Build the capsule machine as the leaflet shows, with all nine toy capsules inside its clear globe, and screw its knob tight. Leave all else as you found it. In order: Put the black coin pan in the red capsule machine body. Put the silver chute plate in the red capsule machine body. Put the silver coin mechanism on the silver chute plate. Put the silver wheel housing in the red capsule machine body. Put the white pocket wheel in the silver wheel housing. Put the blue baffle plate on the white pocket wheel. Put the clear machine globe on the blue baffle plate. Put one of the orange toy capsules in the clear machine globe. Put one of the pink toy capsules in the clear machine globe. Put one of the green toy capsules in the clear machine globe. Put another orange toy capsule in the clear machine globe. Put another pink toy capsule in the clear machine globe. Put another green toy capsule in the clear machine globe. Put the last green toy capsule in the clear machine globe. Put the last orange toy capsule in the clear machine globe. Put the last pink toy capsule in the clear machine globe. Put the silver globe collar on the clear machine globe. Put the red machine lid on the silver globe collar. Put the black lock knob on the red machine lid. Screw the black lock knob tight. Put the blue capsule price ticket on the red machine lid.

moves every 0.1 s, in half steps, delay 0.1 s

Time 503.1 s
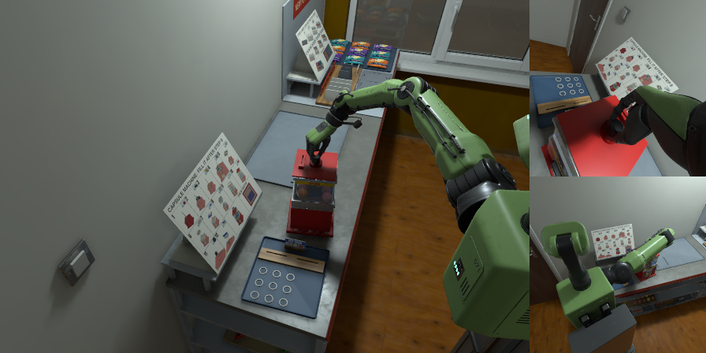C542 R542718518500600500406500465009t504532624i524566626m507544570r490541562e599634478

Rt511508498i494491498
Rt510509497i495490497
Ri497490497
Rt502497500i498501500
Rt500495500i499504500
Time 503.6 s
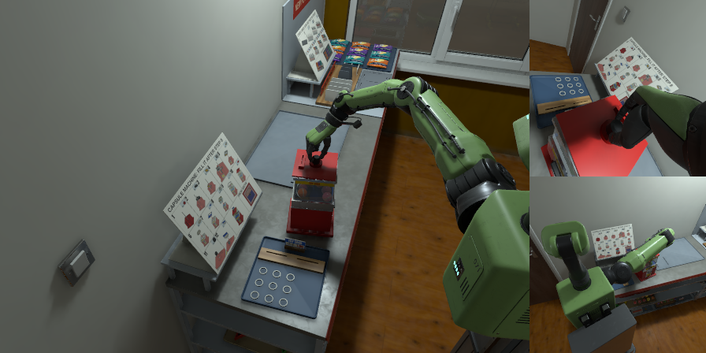C542 R542718518500600500406500465013t515529624i515569626m507544570r490541562e599634478

Rt498495500i502503500
Rt492498500i507501500
Rt486503500i513497500
Rt485507500i515493500
Rt490508500i510492500
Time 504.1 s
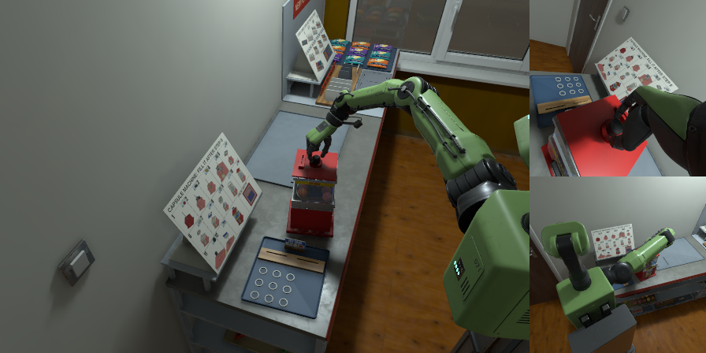C542 R543718518500600500406500466016t504526625i525571626m507544570r490541562e599634478

Rt498509499i503492499
Rt505511499i496490498
Rt508511499i494490498
Rt508506500i495493498
Rt508505500i495494498
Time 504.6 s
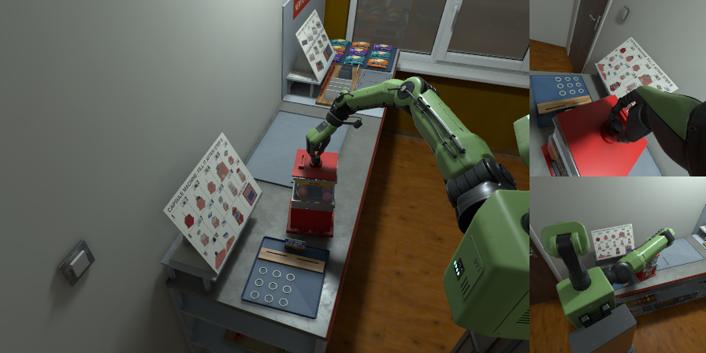C542 R543718518500600500406500466002t500536624i530562626m507544570r490541562e599634478

Rt510505499i495494498
Rt511505499i494494498
Rt511505498i493494497
Rt511506497i492494497
Rt511507497i493492497
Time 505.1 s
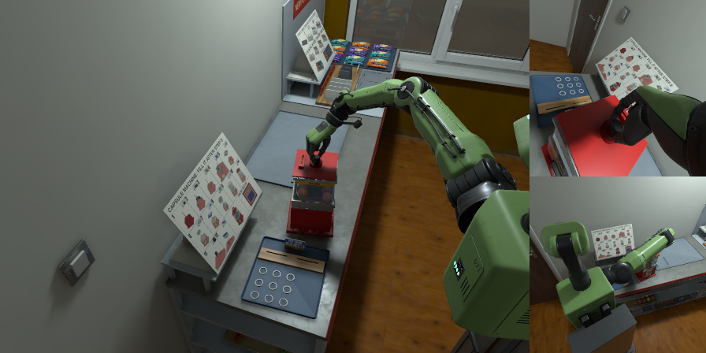C542 R542718518500600500406500465009t506531624i524566626m507544570r490541562e599634478

Rt510509498i494491498
Rt508510498
Rt504499500i497501500
Rt502496500i498503500
Rt501495500i499504500
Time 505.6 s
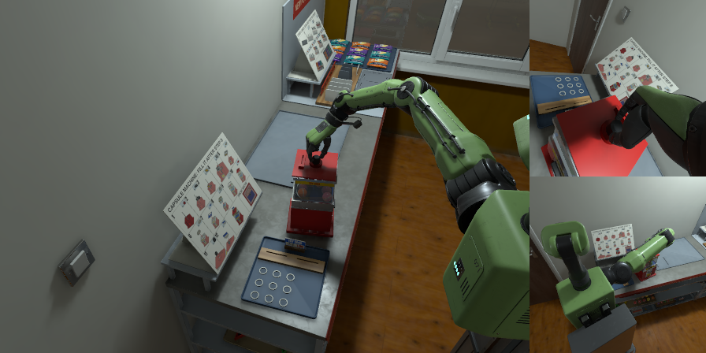C542 R542718517500600500406500465014t514528624i515570626m507544570r490541562e599634478

Rt495497500i504502500
Rt488501500i511498500
Rt484505500i515494500
Rt486508499i513492499
Rt495509499i506492499
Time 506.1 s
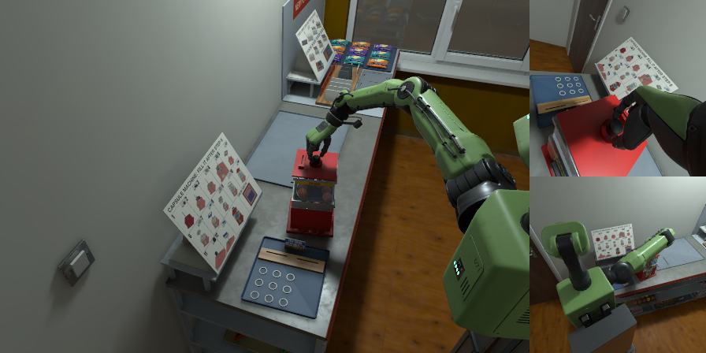C542 R543718518500600500406500466014t500527625i528569626m507544570r490541562e599634478

Rt503510500i498491499
Rt508510499i494490498
Rt509506500
Ri496493498
Rt508505500
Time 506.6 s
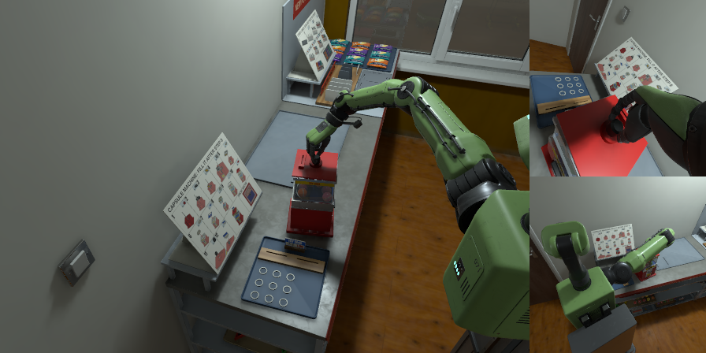C542 R543718518500600500406500466003t500535624i529562626m507544570r490541562e599634478

Rt509505500i496494498
Ri495494498
Rt510505499i495494498
Ri495494498
Rt510506499
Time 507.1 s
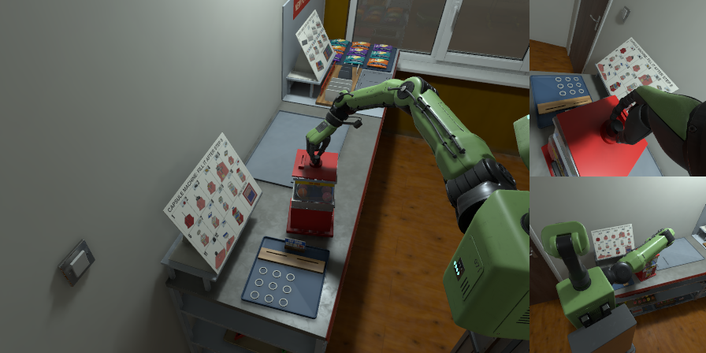C542 R542718518500600500406500465006t502533624i526564626m507544570r490541562e599634478

R500500500i496493497
Rt503499500i499501499
Rt501496500i500503500
Rt500495500i502504500
Rt498497500
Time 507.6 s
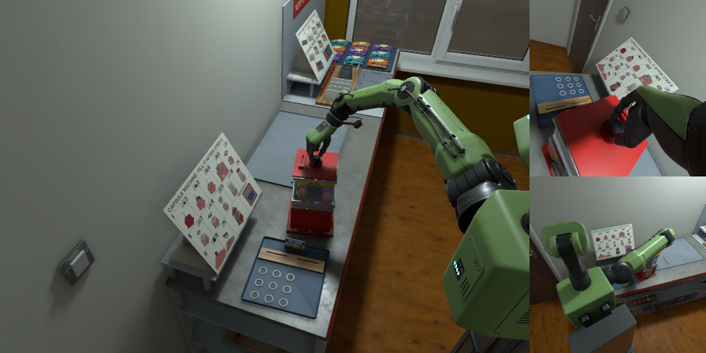C542 R543718518500600500406500465012t503529624i526568626m507544570r490541562e599634478

Rt496500500i504500500
Rt495503500i505497500
Rt495505500i506496500
Rt498505500i503495500
Rt502507500i498493499
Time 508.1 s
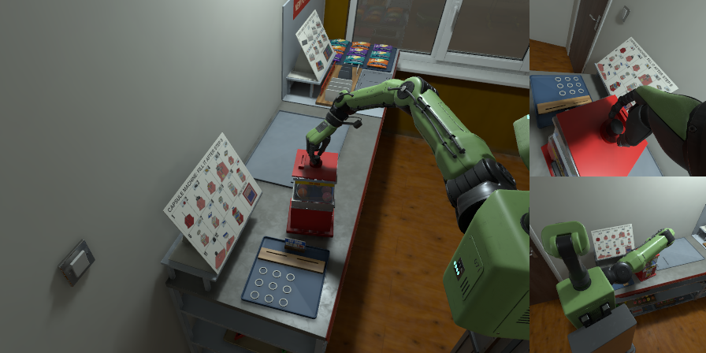C542 R543718518500600500406500466008t497532624i533565626m507544570r490541562e599634478

Rt507509500i494491499
Rt508510500i493490498
Rt509506500i496493498
Ri496494498
hold
Rt508506500
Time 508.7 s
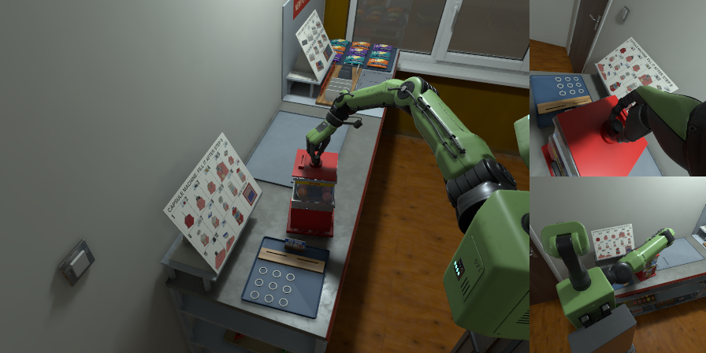C542 R543718518500600500406500465003t500535624i528562626m507544570r490541562e599634478

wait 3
Rt508506499i496494498
hold
Rt506506499i498494498
Rt501500500i501499499
Rt498496500i503504500
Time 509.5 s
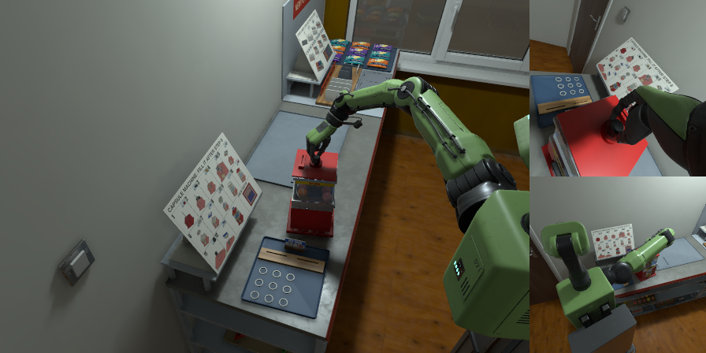C542 R543718518500600500406500465004t500534624i528563626m507544570r490541562e599634478

Rt499495500i501505500
Rt504493500i497507500
Rt510493500i490507500
Rt514494500i487505500
Rt499500500i501500500
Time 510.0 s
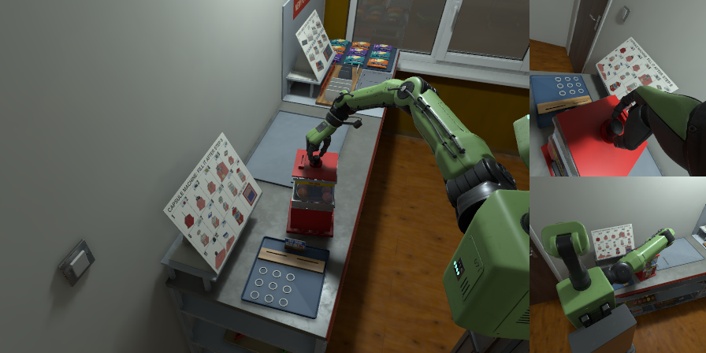C542 R543718518500600500406500466018t509525624i520572626m507544570r490541562e599634478

Rt500499500i499499500m500500502r500500501
Rt505498500i496499500m499499504r500499504
Ri494500500
Rt506497500i497501500
Rt502493502i500506501m500501509
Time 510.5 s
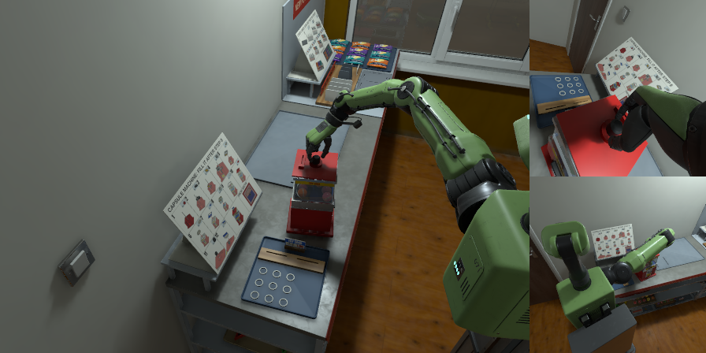C542 R542718518500600500406500466020t514523624i517572626m506543574r490540566e599634478

Rt500482502i501519502m499508528
Rt501477500i505524500m499534545
Rt501477498i506525497m500556539
Rt501484498i505516497m502553520
Rt500491498i503507498m502544510
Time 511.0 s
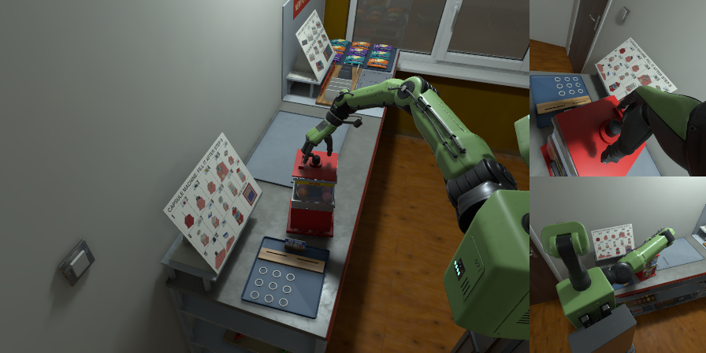C542 R543717517500600500406500466090t516493624i522604625m506591626r490540566e599634478

Rt500494498i501502499m501516499
Rt500497499m500503499
hold
hold
hold
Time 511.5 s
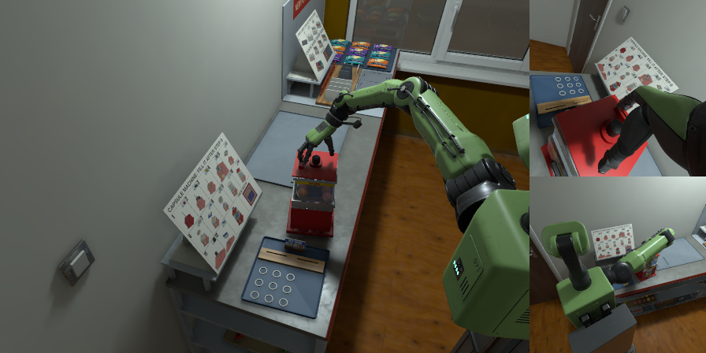C542 R543718518500600500406500466096t515488623i523602625m506606625r490540566e599634478

hold
hold
R497502501503496502500t500510501i501497500m500494500
R498504499508490502500i501497500
R499504497510484503500t499508501m500494501
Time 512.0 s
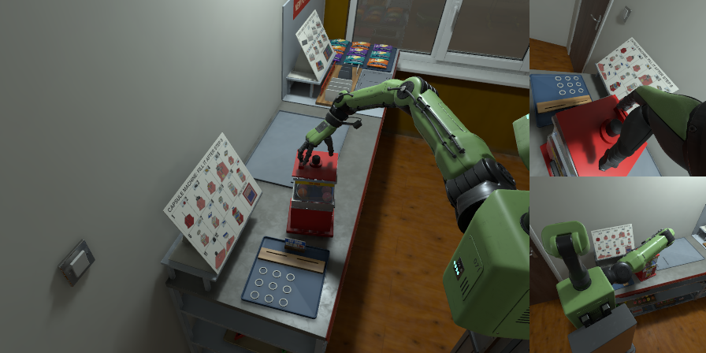C542 R542718518499600503407500463088t516496624i524597627m506602625r490540566e599634478

R499502497509482505500t499507500i500503498m500494500
R499500497509482505500t500506500i500504498m500495500
R501500498509482505500t500506500i500504498m500495500
R501500498509482505500t500506500i500509497m500495500
R501500498509482505500t500506500m500495500
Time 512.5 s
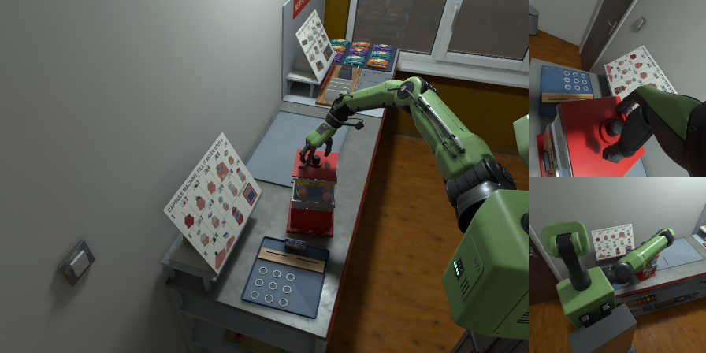C542 R542719518494599510415500448075t515505624i523596627m506593625r490540566e600634478

R502498497509482505500t500505500m500495500
R504500497508482507500t500505500m500495500
R503500499508482507500t500505500m500495500
R503500499508482507500t500504500m500495500
R501500498508484507500t500503500m500495500
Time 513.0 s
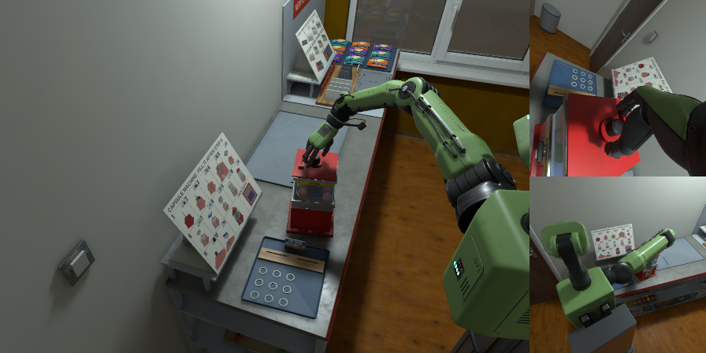C542 R542719518486598516424500435065t515513624i523600626m506586625r490540566e600635478

R501500498507488504500t500503500m500495500
R501500498503494502500t500503500m500495500
Rm500495500
Rt500502500m500495500
Rt500502500m500495500
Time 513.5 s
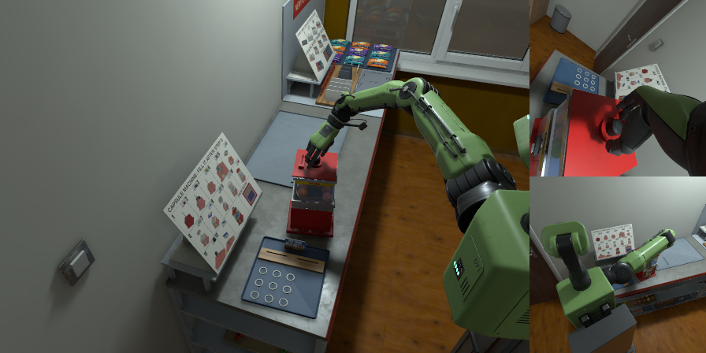C542 R542719518483597518428500431057t515516624i523600626m506578625r490540566e601635478

Rt500502500m500495500
Rt500502500m500495500
Rt500502500m500495500
Rt500502500m500495500
Rt500497500m500495500
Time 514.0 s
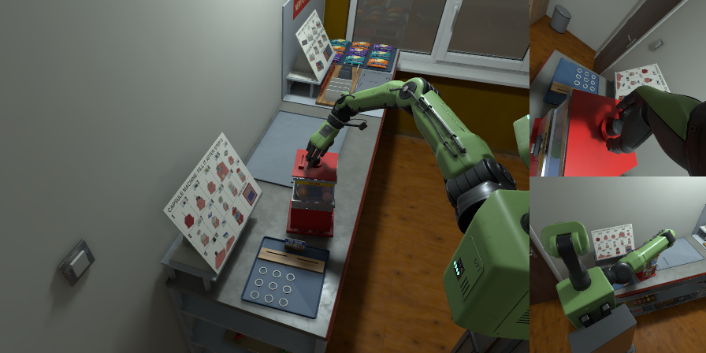C542 R542719518483597518428500431050t515519624i523600626m506569625r490540566e601635478

Rm500495500
Rt500502500i500502500m500499500
Rt501515498i500496501m500494497r500500498
Rt502528493i500489502m500488494r500500497
Rt503531489i499484502m499485493r500500497
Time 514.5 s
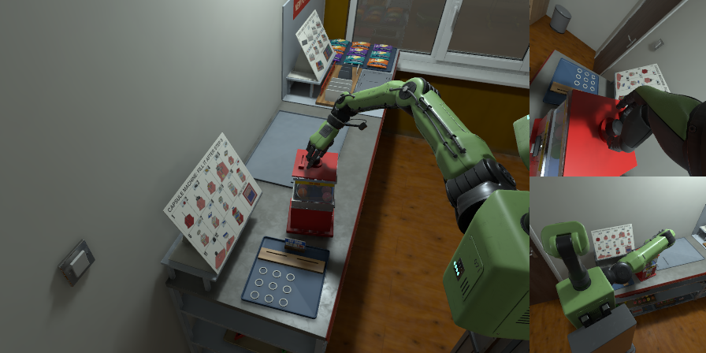C542 R542719518483597518428500431038t516528623i523595627m506566625r490540564e601635478

Rt502524491i499488502m499485494r500500497
R499498497t502525491i500491500m499481493r500500497
Ri500494499m500480492r500500497
Ri500496499m500479492r500500497
Rt502526490i500498499m499478491r500501497
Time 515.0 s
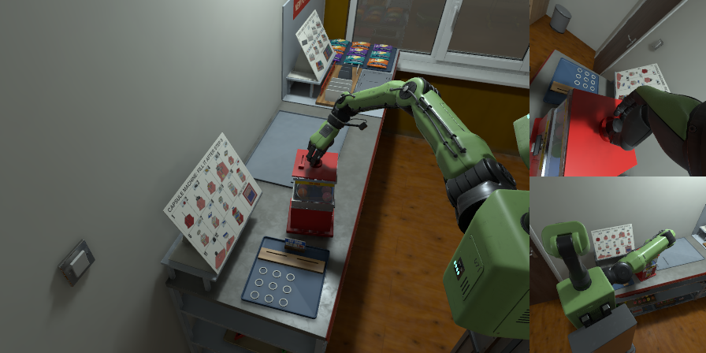C542 R542719518483597518428500431028t516530623i522579628m507567625r490540559e601635478

Ri500498499m498477491
Rt502534487i500491497m498470489r500501498
hold
hold
R498500499496508495500m498469486r500501499
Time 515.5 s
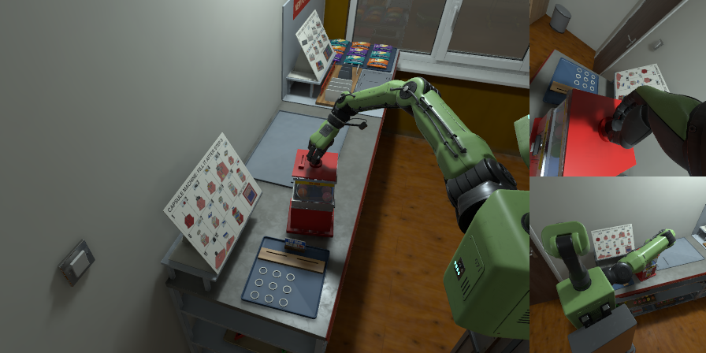C542 R542718518483597518428500431023t518531624i522570625m507566628r490541557e601635478

R497500501491518492500
R496500500489524491500
R497502501491522492500t500535485r500501500
R497502501492518493500
R497502501496512495500
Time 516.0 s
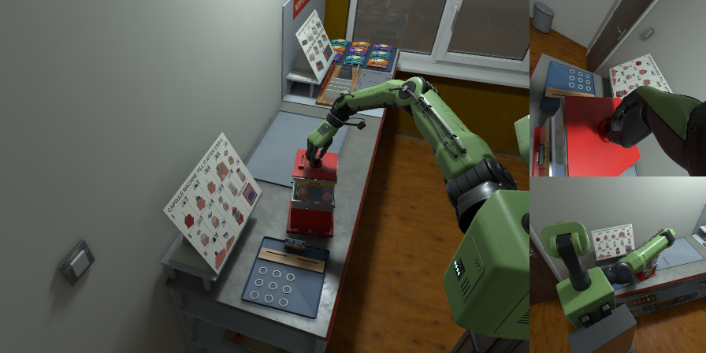C542 R542718518491599513418500443023t517530624i522570625m506566628r490543556e600635478

R497502501497508496500
R497500501497508496500
R497500501497508496500
R497500501497510498500m498469484
R497500501493516496500
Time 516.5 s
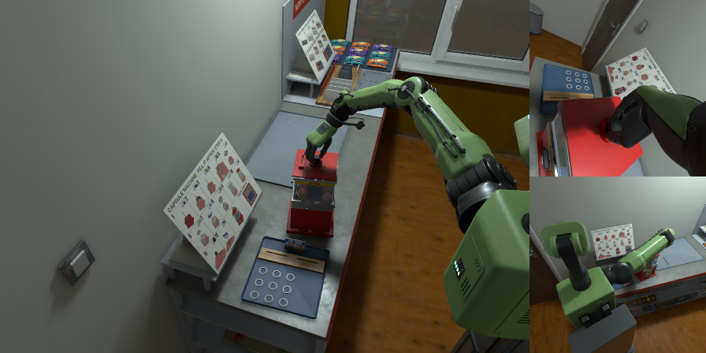C542 R542718518494599510414500449022t516531624i522570625m507566629r490543556e599634478

R497500501491520495500
R496500503490524494500
R496500503490524494500
R496500503493518496500
R497502501497512498500
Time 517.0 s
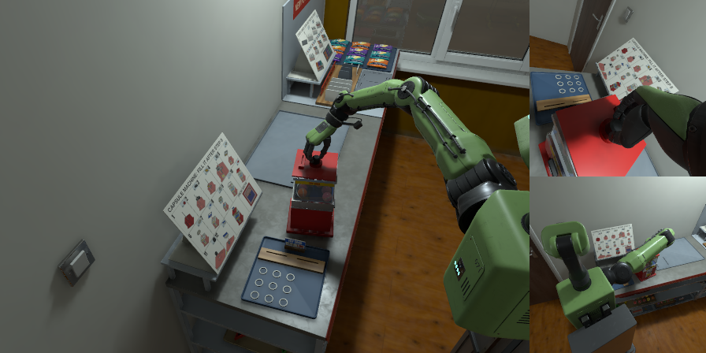C542 R542718518499600502406500466023t515530625i522570625m507566629r490543556e599634478

R497502501497510498500
R497502501497508498500
R496502503497508498500
R496502503497508498500
R499502502497508498500
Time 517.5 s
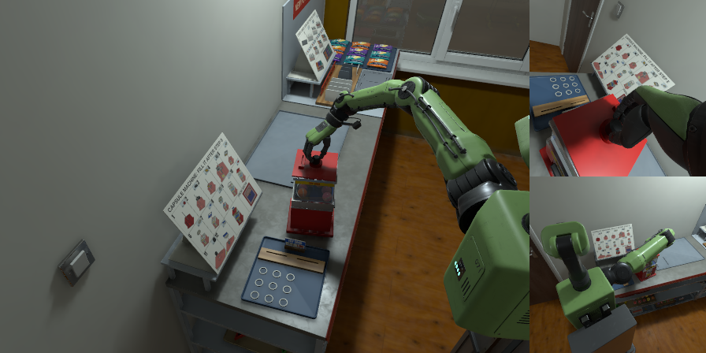C542 R542718518500600499404500472023t514530625i522570625m507566628r490543556e600634478

R499502502497508498500t505535485i500501500m497468483
R498502503497510498500
R498502503497510498500
R499502502497510498500
R499502502495510497500
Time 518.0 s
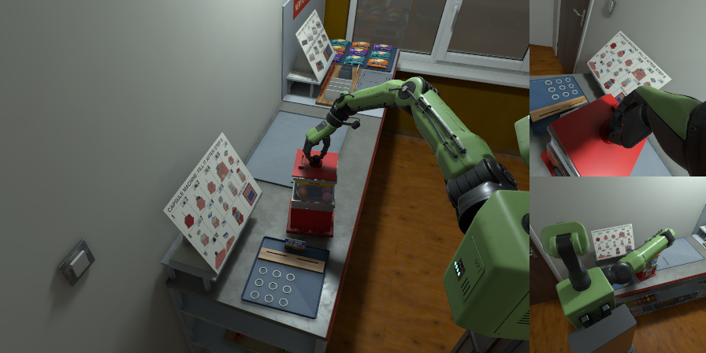C542 R542718518501600495402500479023t514530625i523571625m508566628r490543556e600635478

R499502502492514498500
R499502502489520499500
R498502503488524498500
R498502503488524498500t507535485
R498502503489518499500
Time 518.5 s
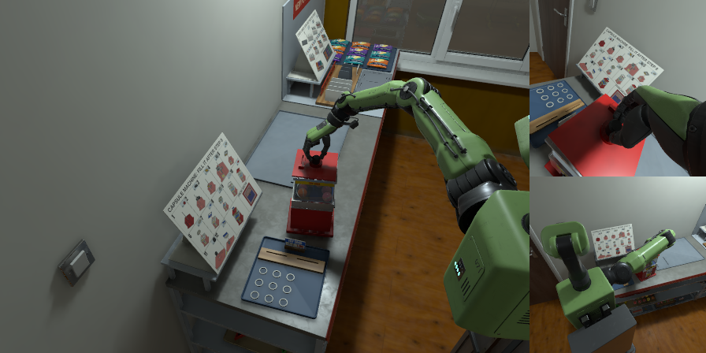C542 R542718518500599486400500496024t513530625i523571625m508566628r490543556e601635478

R499502502494512499500
R497502501503496499500
R498500499
Rt508536485m496468482
hold
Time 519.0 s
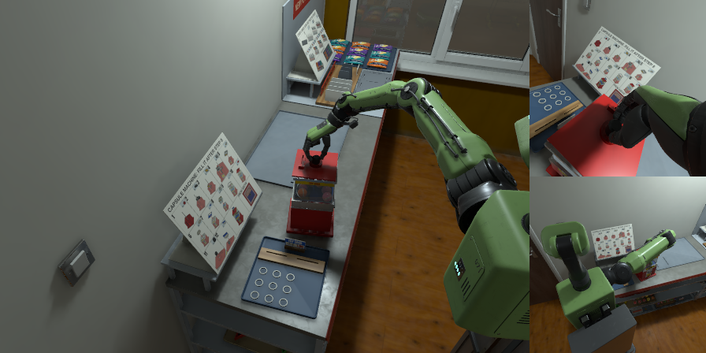C542 R542718518500599486400499496024t514529625i523571625m508565628r490543556e601636478

hold
Rt505523493m499480492
Rt499503499m501497499
R497500496t498498500i500501500m501502500
Rt498497500i500503500m500504500
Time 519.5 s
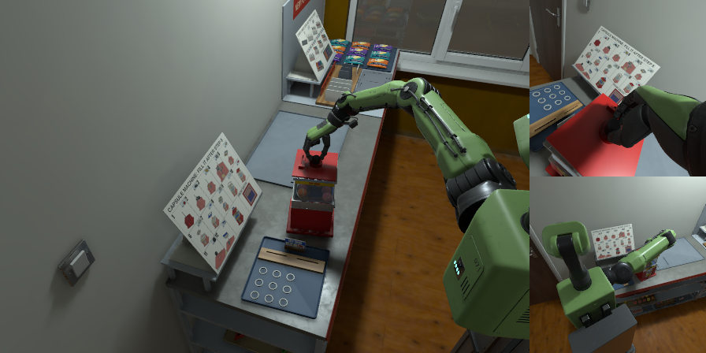C542 R542718519500599486400499497026t515528625i523571625m507565628r490543556e601635478

Rt499497499i500504500m500505500
Rt500493499i500507500m500508499r500499502
Rt500491499i501508500m499510498r500499505
Rt501494500i501504500m499506498r500497506
Rt501498500i501499501m499501499r500498506
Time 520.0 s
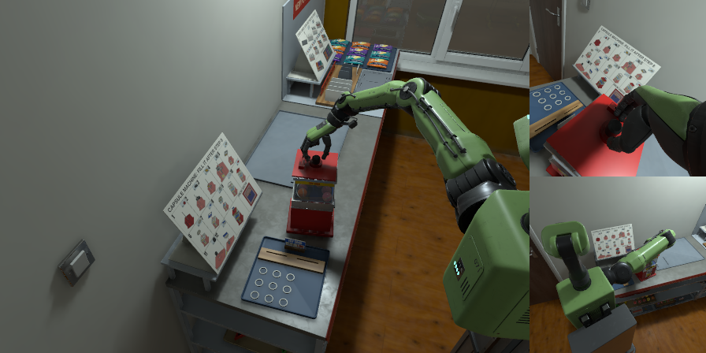C542 R542718519500599486400500497045t514518624i523580625m507576626r490541561e601635478

Ri500496500r500499505
R501500498500498500500t500501500i500495500
R502502497503492499500
R502504497507486499500r500500501
R500502496509482500500
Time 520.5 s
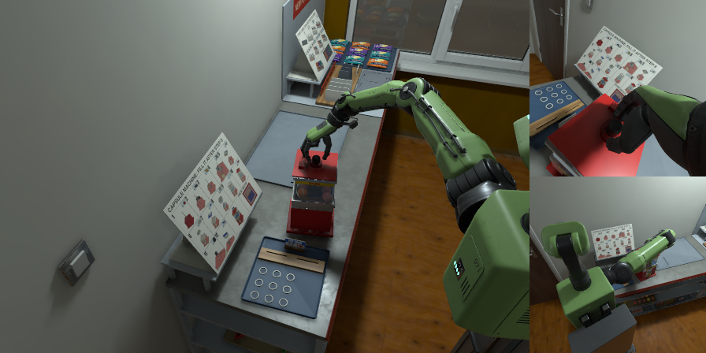C542 R542719518501599488400500491041t515519624i524575625m506575626r490540566e601635478

R499500497511482501500
R499498497511480501500
R500500496511480501500
R501500498510480503500
R501500498510480503500
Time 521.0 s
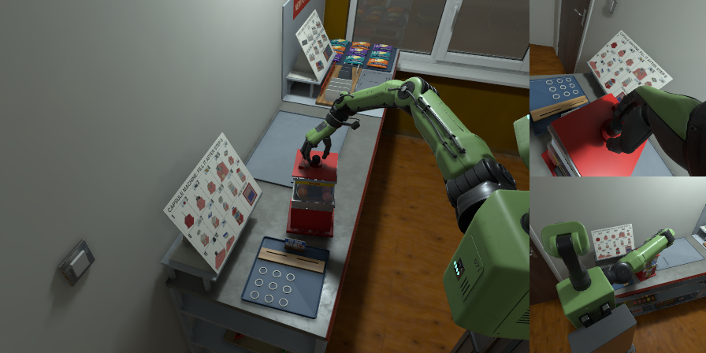C542 R542719518501600498403500474041t515519624i524575625m506575626r490540566e600635478

R501498498510480503500
R499498497510480503500
R499500497510480503500
R502500497510480503500
R502500497509480505500
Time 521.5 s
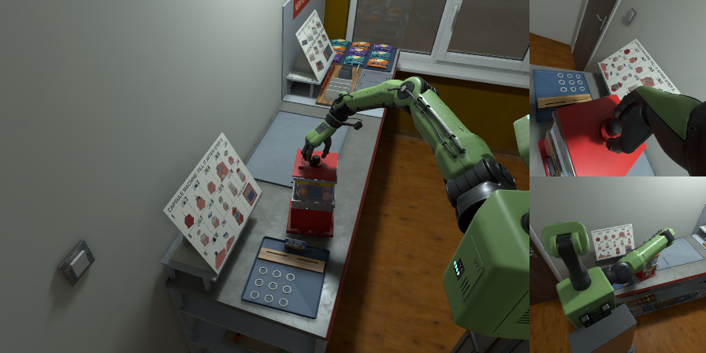C542 R542719518497600506410500457041t515519624i524575625m506575626r490540566e599634478

R501498498509482505500
R501500498509482505500
R501500498509482505500
R502500497507484504500
R501500498505488503500
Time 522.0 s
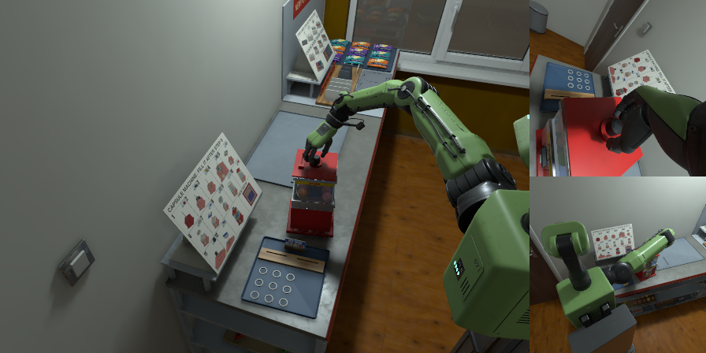C542 R542719518491599513418500443041t515519624i524575625m506575626r490540566e600634478

R501500498
hold
Rt500502500i500498500m500497499
Rt500505500i500496500m500494499
hold
Rt500504500i500496500m500496500
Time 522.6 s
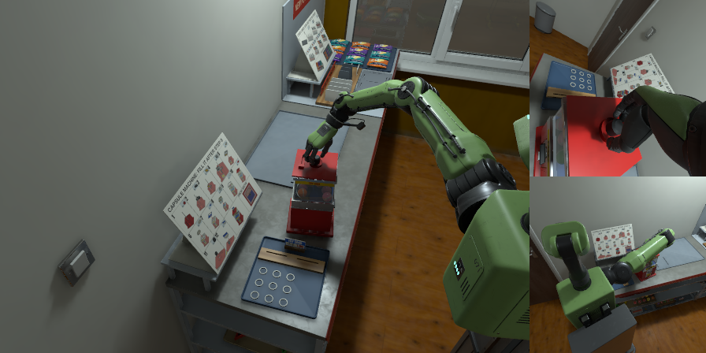C542 R542719518490599514420501441035t515522624i524572625m506571625r490540566e600635478

Rt500504500i500496500m500496500
Rt500504500i500496500m500496500
Rt500504500i500496500m500501500
Rt500504500i500501500m500501500
Rt500504499i500499500m500497499
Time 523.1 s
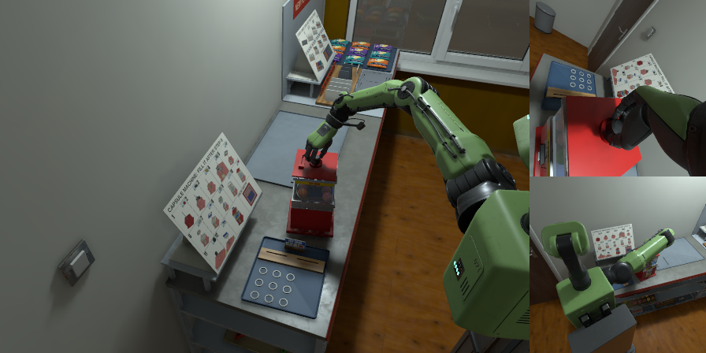C542 R542719518491599514419501441026t515527625i524568625m506569625r490540566e600635478

Rt501516495i499492498m500491497r500500498
Rt502524491i498487496m500487495r500500497
Ri498487496r500500497
Rt502524491i498487496m499487495r500500497
Rt502524492m499487496r500500497
Rr500500497
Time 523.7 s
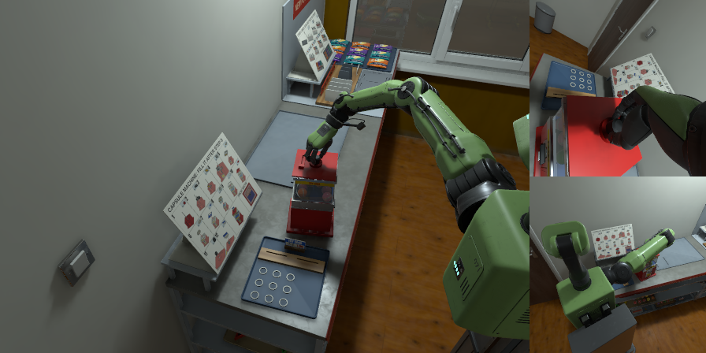C542 R542719518490599514419500441022t516529624i523566625m506566625r490540561e600635478

Rr500500497
R500498500
Rr500501497
R500496500
hold
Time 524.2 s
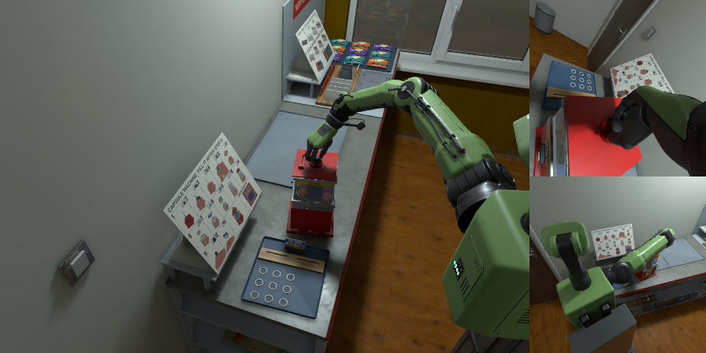C542 R542719518490599514420500441022t516529624i523566625m506566625r490541557e600635478

Rt501524491r500501499
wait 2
R499498502497508498500
R499498502494514494500
R499498502492518493500t502525490i499486496m500487494r500501500
R498498503493518496500t503528489i498485496m500485494
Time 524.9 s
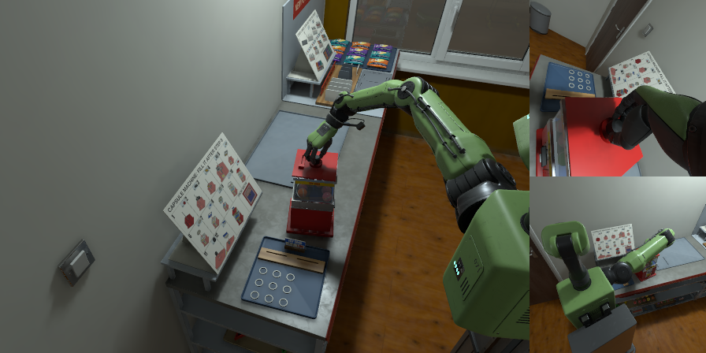C542 R542719518494599511416501446022t514529624i523566625m506567625r490542556e599634478

R498498503493518496500t504531487i498484495m499483493
R498496503493518496500t505532487
R498498503493518496500
R498498503493518496500
R498496503495514497500
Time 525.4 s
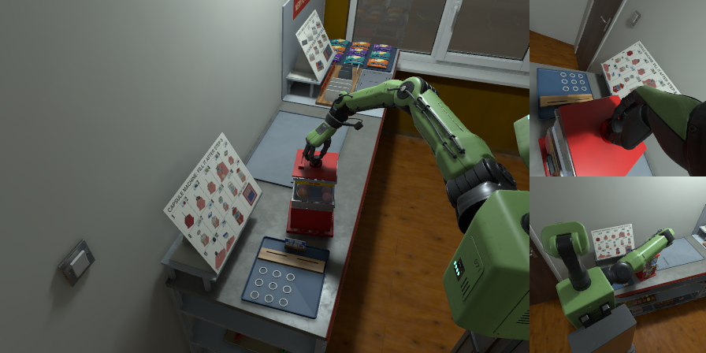C542 R542719518499600505409501460021t512530624i525565625m506566625r490543556e599634478

R498496503497510498500
R498496503498506499500t508531486i497484494m500483492
R498496503498506499500
R498496503497506501500t510531486
R499496502497508501500
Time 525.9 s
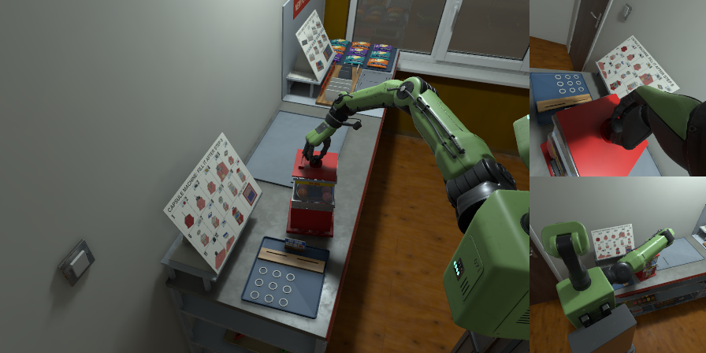C542 R542719518501600501406501466020t512531623i525565625m507566625r490543556e599634478

R499496502494512499500
R498496503493516496500
R498496503495514497500
R499496502496510500500t511531487i496484494
R499496502497508501500
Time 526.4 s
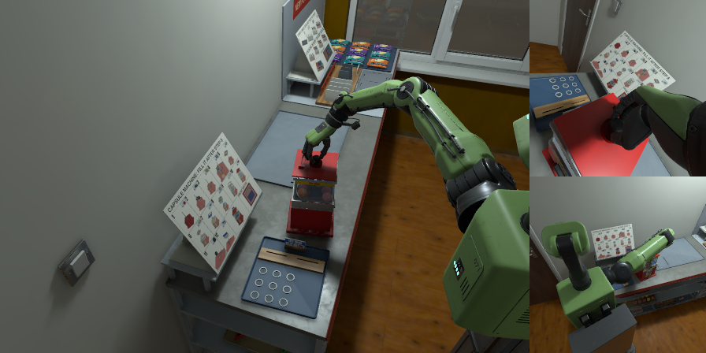C542 R542719518502600497403501475020t511531623i526565625m507567625r490543556e600635478

R498496503497506501500t512531486
R499494502498506499500
R499494502497508498500t513531487i496483494
R498496503494512499500
R499496502493516501500
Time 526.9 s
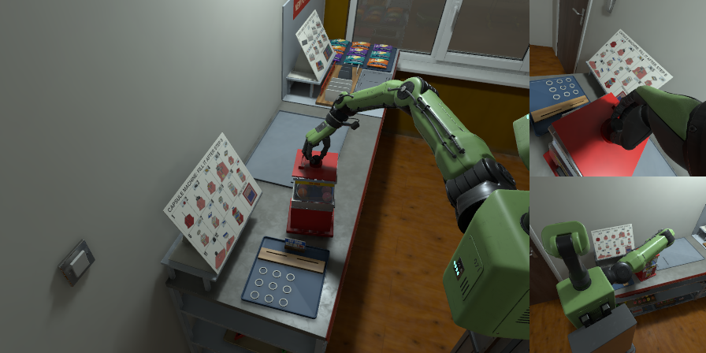C542 R542719518503600494402501480020t513531624i525565625m507566625r490543556e600635478

R501494503491520500500
R499494502491520500500t513531486m498483493
R499496502491520500500
R501494503491518500500
R499494502494512499500
